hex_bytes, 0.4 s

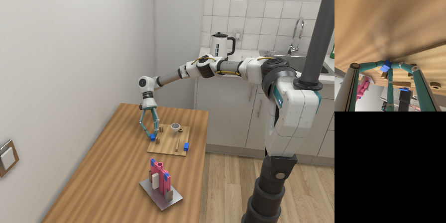R -71 867 1171, 16 77 -62, 97 0 25, 14, tips 0 -26 200, 6 4 200, -6 4 199. Base. Camera 894, 0 52 85, 100 0 0

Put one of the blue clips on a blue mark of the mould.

7A27FD792800800800FFD800800800800800800800800800800800800
